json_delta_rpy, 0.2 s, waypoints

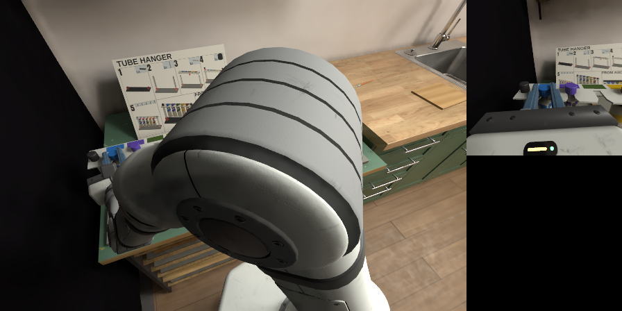R 269 546 218, 72 69 -5, 69 -72 0, 22. Base. Head 14 49. Camera -1 169 623, 64 16 -75, 24 -97 0

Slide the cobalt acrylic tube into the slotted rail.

{"arm": {"position": {"x": 8.0, "y": 5.2, "z": -0.2}, "grip": 0.01}, "base": {"forward": -0.2, "left": 0.0, "turn_left": 0.0}}
